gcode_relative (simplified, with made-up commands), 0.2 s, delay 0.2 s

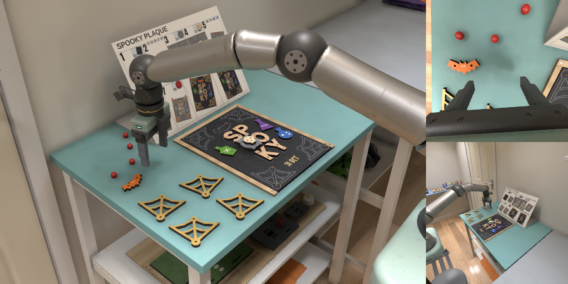R 717 198 861, 0 0 -100, 31 -95 0, 82. Base. Camera -37 800 1537, 56 -61 -56, -74 -67 -1

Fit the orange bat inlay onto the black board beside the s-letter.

M100 (base) 0.4 27.5 0.0
